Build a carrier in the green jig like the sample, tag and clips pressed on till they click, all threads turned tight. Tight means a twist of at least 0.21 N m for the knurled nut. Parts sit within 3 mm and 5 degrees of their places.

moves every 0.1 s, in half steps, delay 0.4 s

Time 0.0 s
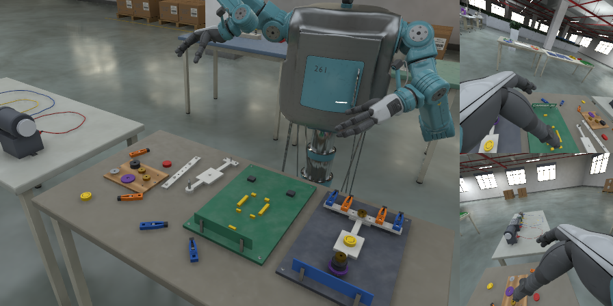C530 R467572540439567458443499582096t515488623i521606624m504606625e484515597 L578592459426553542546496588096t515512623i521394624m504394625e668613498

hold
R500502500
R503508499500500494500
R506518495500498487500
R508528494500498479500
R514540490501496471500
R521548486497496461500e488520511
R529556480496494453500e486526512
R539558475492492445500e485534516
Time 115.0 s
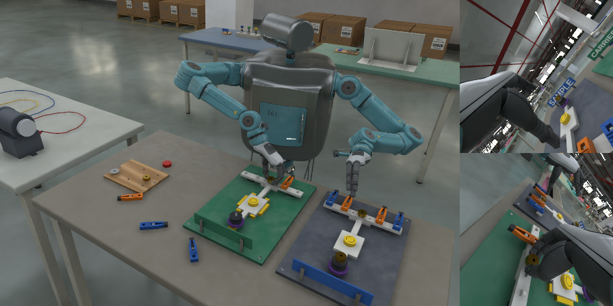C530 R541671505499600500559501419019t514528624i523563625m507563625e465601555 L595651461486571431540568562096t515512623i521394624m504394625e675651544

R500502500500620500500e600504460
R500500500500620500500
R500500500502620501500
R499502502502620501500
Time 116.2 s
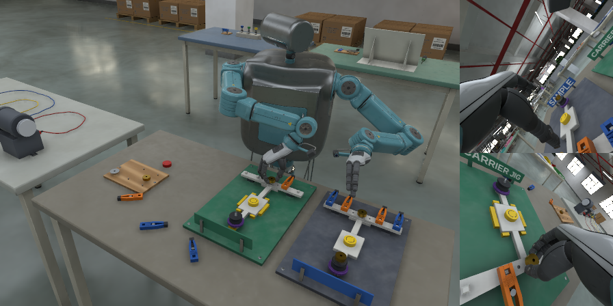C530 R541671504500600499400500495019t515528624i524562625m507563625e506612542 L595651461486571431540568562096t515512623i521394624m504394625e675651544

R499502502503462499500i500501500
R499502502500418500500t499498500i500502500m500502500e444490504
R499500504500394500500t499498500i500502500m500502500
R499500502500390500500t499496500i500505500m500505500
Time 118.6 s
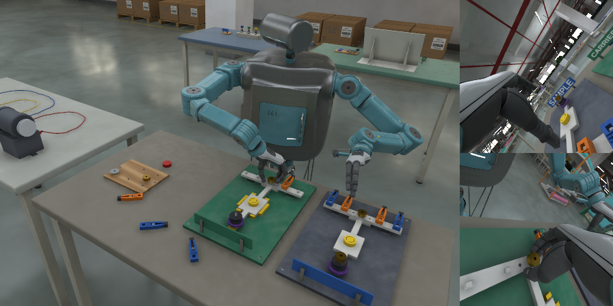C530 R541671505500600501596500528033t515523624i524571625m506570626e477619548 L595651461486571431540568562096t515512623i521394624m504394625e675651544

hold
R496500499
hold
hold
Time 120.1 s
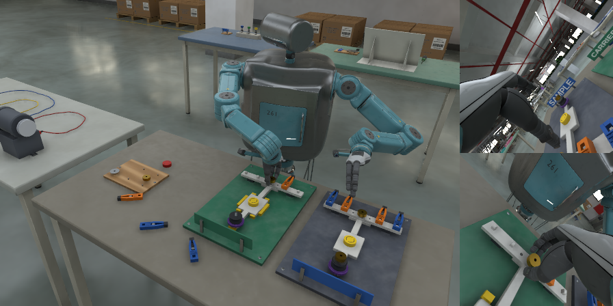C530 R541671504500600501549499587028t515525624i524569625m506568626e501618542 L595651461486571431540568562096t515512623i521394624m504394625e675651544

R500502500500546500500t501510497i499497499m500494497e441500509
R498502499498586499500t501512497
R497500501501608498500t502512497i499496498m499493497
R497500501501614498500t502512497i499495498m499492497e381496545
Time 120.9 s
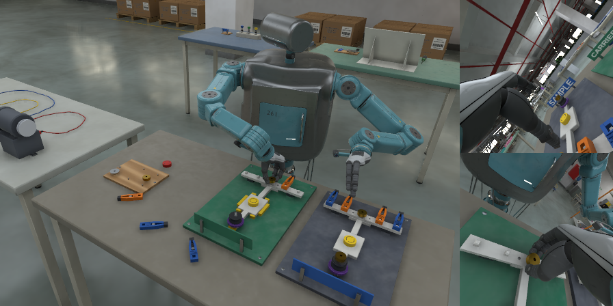C530 R541671504499600500591501541020t515529624i524564625m506565625e476618549 L595651461486571431540568561096t515512623i521394624m504394625e675651544

R500498500501570498500
R500498500501568498500
R499500502501566498500e499476504
R500500500500564500500e496522501
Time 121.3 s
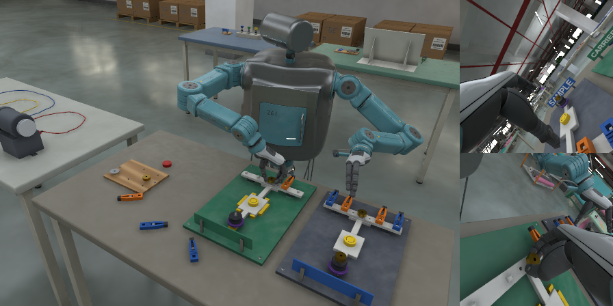C530 R541671505500600500595500470019t515530624i524564625m507565626e464609555 L595651461486571431540568562096t515512623i521394624m504394625e675651544

R500500500500568500500e499558496
R501500498500586500500e515558486
R501500498500604500500t501512497i499495498m499492497
R501500498498612499500t502514496m499491496
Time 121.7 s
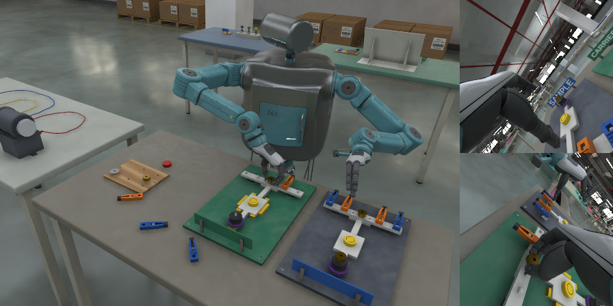C530 R541671505500600500570500429019t515530624i524564625m507565626e463604556 L596651461486571431540568562096t515512623i521394624m504394625e675651544

R503498499498610499500e580512458
R501498498498574499500
Rm500492497
Rt501512497i499496499m500493498
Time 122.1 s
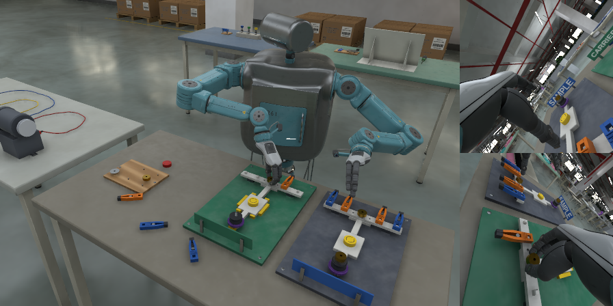C530 R541671505500600500512500401019t515530624i524563625m506565626e470614551 L595651461486571431540568562096t515512623i521394624m504394625e675651544

Rt501509498i500497499m500494498
hold
hold
R500498500
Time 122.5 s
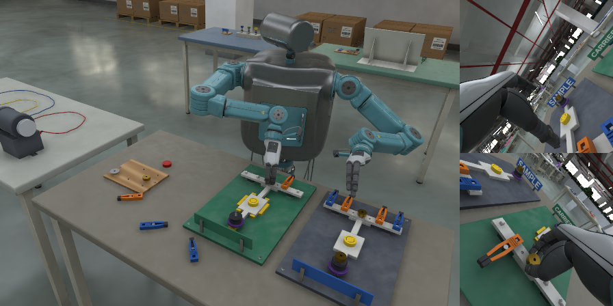C530 R541671505501600499469499405019t515530624i524563625m506564625e478615548 L595651461486571431540568562096t515512623i521394624m504394625e675651544

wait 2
R499498502502502501500t500505499i499498500m500497499
R499496502502494501500t500501500i500499500m500499500
R499498502502454501500t500499500i500501500m500501500
R497498501502412501500t500498500i500502500m500502500e433488534
R497500501500394500500t500498500i500502500m500502500
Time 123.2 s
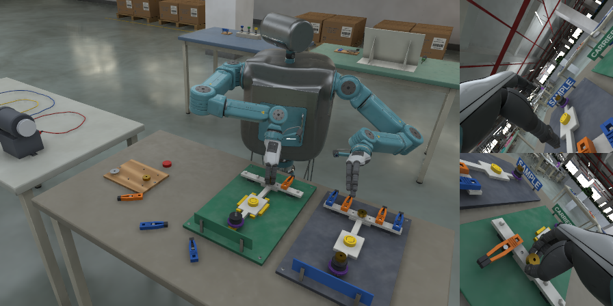C530 R541671505500600500470500405020t515529624i524564625m506565626e478614548 L595651461486571431540568562096t515512623i521394624m504394625e675651544

R499500502500392500500t500498500i500502500m500503500e438484537
R499500502501402498500t500497500i500503500m500504500e460474527
R498498499501414498500
R499498497501422498500
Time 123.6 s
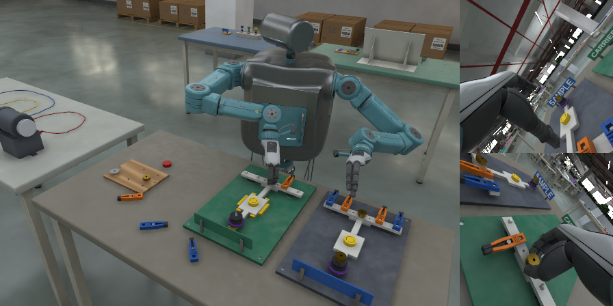C530 R541670505499600501511501401024t515527624i524566625m506566626e467613553 L595651461486571431540568561096t515512623i521394624m504394625e675651544

R499502497501424498500t500499500i500501500m500501499
R499502497501424498500
R500500500500422500500i500501500e522532484
R502500501500412500500
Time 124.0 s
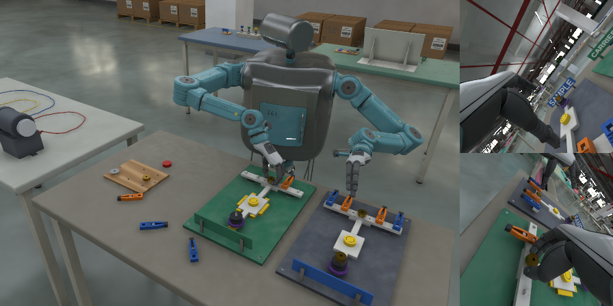C530 R541670505499600501572501430030t515524624i524569625m507570626e462609557 L595651461486571431540568561096t515512623i521394624m504394625e675651544

R502500501500402500500
R500500500500394500500e583520457
R501500498500388500500
R503500499500386500500
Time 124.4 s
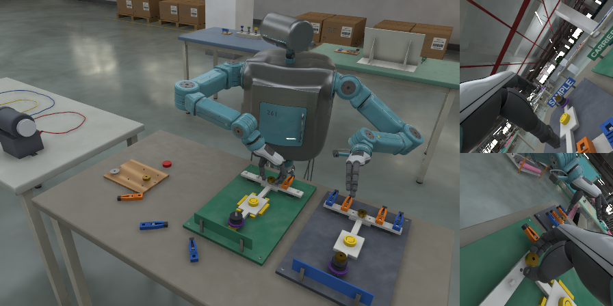C530 R541670505499600501598501480032t515524624i524570625m507571625e466616554 L595651461486571431540568562096t515512623i521394624m504394625e675651544

R502502501500386500500
R500500500500418500500
R500498500499464502500
R498498499499492504500
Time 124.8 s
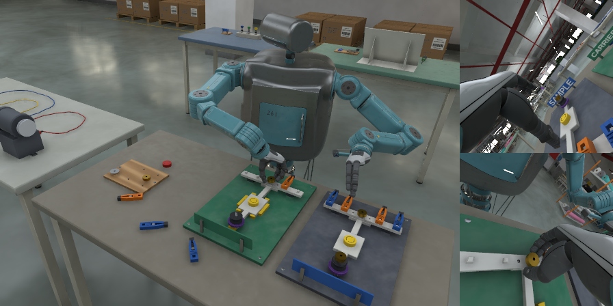C530 R541670504500600500584500555032t515524624i524570625m507571625e487619545 L595651461486571431540568562096t515512623i521394624m504394625e675651544

hold
Rt500501500i500499500m500499500
R501502498t500505500i500495500m500494500
R499504496497500501500m500490500
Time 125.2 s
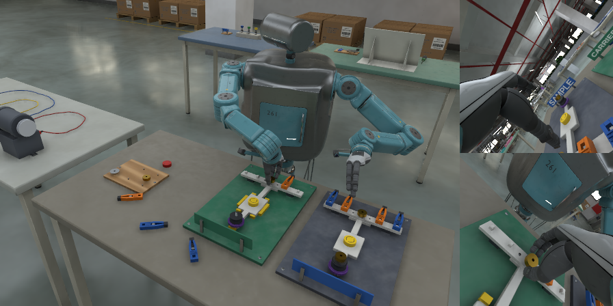C530 R541670505501600501549499587032t515524624i524570625m507571625e500619542 L595651461486571431540568562096t515512623i521394624m504394625e675651544

R499504496t500505500i500495500m500495500
R501502498497502501500t500504500i500494500m500501500
Rt500501500i499499500m500498500e496492501
R498502499500504500500t500506498i499497499m500495498
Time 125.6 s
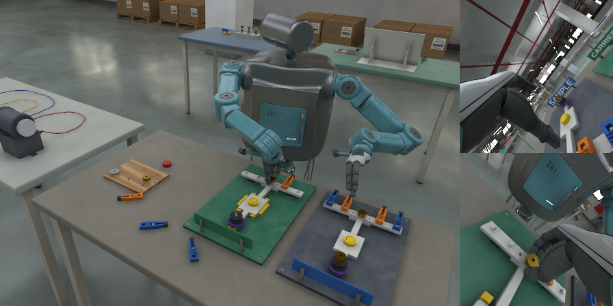C530 R541670505500600501549500587027t515526624i524568625m507568625e501618542 L595651461486571431540568562096t515512623i521394624m504394625e675651544

R498502499500532500500t501512496i498494497m499491497
R498502499498574499500t501515495i499492497m499491496
R498502499498602499500t502514496e375508532
R498500499499612497500i499492498
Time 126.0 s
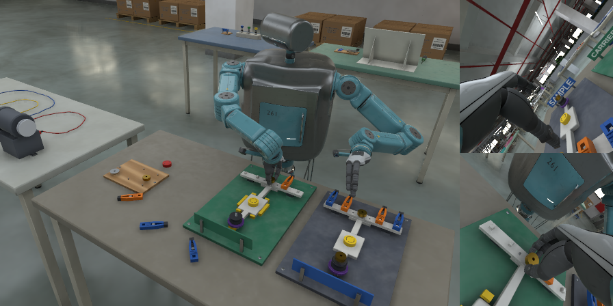C530 R541671504499600499550501587022t515529625i524566626m507566626e500617542 L595651461486571431540568562096t515512623i521394624m504394625e675651544

R498500499499612497500e389490547
R498500499499610497500m500492498
R500500500499600497500e434454536
R500500500499584497500
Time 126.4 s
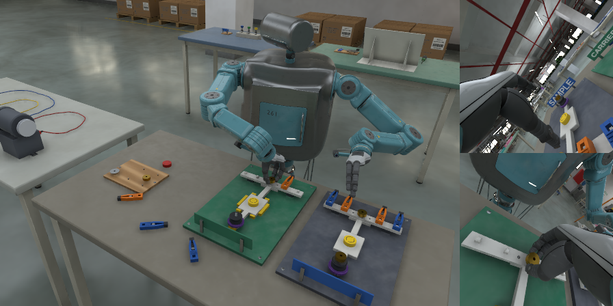C530 R541671504498600499588502547019t515530624i524565625m506564625e478619548 L595651461486571431540568562096t515512623i521394624m504394625e675651544

R500500500499574497500e481440515
R499500502499570497500e491454510
R501500503501572498500e492494506
R502500501501572498500e496536501
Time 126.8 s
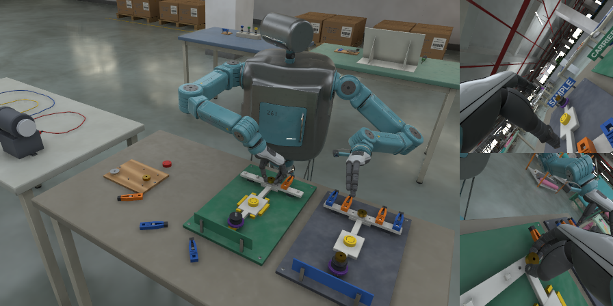C530 R541671504498600499596502474019t515530624i525565625m506563625e464611555 L595651461486571431540568562096t515512623i521394624m504394625e675651544

R502500501498580499500e504560495
R500500500498596499500
R501500498499608497500
R501500496498614499500
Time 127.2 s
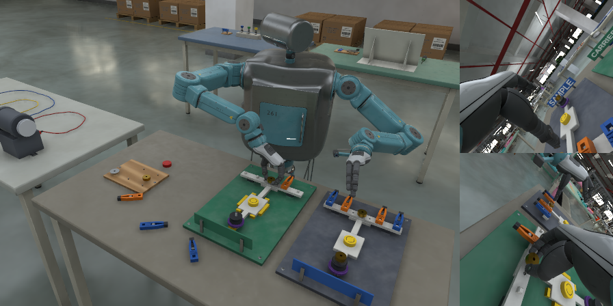C530 R541671505498600500570501429019t515530624i525565625m506563625e462608556 L595651461486571431540568562096t515512623i521394624m504394625e675651544

R503500499498614499500e591508455
R501500498498614499500e598504459
R501500498500614500500e601488464
R499500497499614502500e601488473
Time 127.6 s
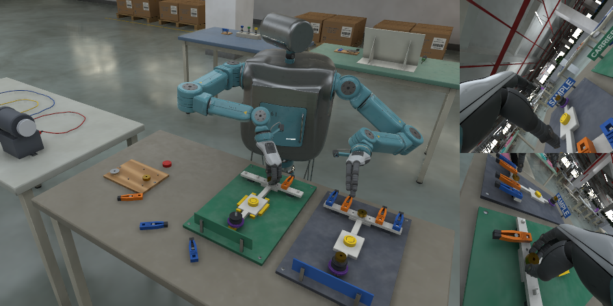C530 R541671505500600500507500400019t515530624i525565625m506563625e471616551 L595651461486571431540568562096t515512623i521394624m504394625e675651544

R499500497499614502500e596500482
R498500499500614500500e590490488
R498500499500598500500e571476493
R500498500499556502500
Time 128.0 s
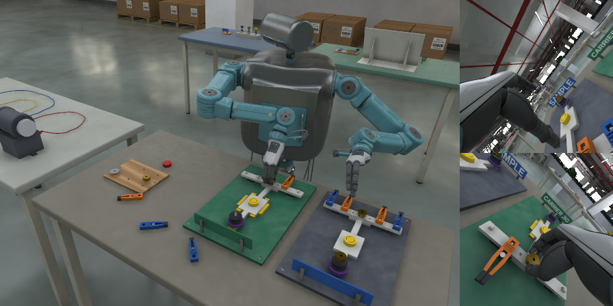C530 R542671504500600499431500427019t515529624i524564625m506563625e492615543 L595651461486571431540568562096t515512623i521394624m504394625e675651544

hold
hold
hold
R498500499505500497500t502509498i499496499m500496498
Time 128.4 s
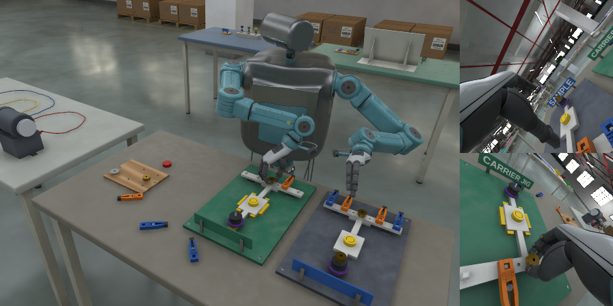C530 R542671504499600499400499492019t514529624i524563625m506563625e506613542 L596651461486571431540568562096t515512623i521394624m504394625e675651544

R497498501505492497500t500502500i500499500m500499500
R497498501503454497500t500499500i500501500m500501500
R499500502503412499500t500499500i500501500m500502500
R499500502500392500500t500498500i500502500m500502500e424484510
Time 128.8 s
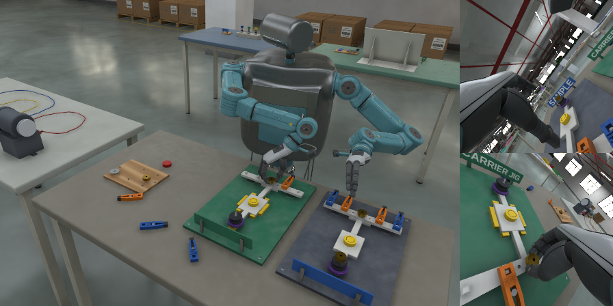C530 R542671504499600499400499495019t514529624i524564625m506563625e506613542 L595651461486571431540568562096t515512623i521394624m504394625e675651544

R500500500500388500500t500498500i500503500m500503500
R500500500501388498500t500496500i500504500m500506500
R499500502501388498500e404480531
R499500502501388498500t501498500i499503500
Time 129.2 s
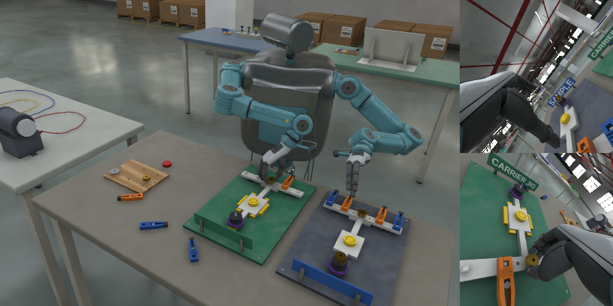C530 R541671505500600501411501454023t514527624i525565625m506565625e495610543 L595651461486571431540568562096t515512623i521394624m504394625e675651544

R499500502501390498500m501501500e412488542
R498500499501392498500
R498500499501396498500
R498500499501410498500
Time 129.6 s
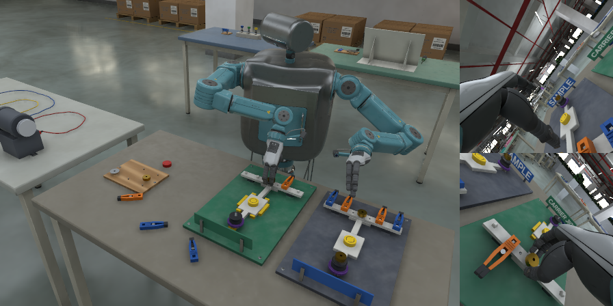C530 R541671505500600501475501403031t514523624i525569625m506570626e476607549 L595651461486571431540568562096t515512623i521394624m504394625e675651544

R499500497501422496500
R499500496501428498500
R499500496500430500500
R499500497500430500500
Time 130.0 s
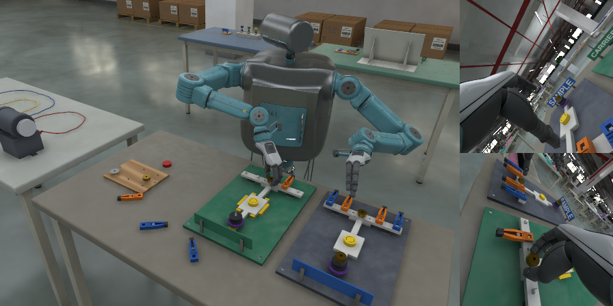C530 R541671505499600501550501414032t515523624i524570625m507571626e463605556 L595651461486571431540568562096t515512623i521394624m504394625e675651544

R500500500501428498500
R500500500501418498500
R500502500500404500500
R500502500498394499500
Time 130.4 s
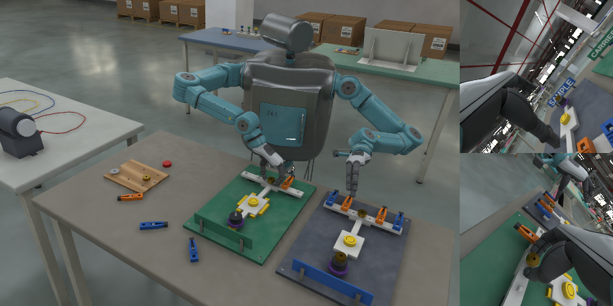C530 R541671505499600501587501451032t515523624i524570625m507571626e463609556 L595651461486571431540568562096t515512623i521394624m504394625e675651544

R503500499499390497500e600514456
R503500499500388500500
R501500498500386500500
R500500500500406500500
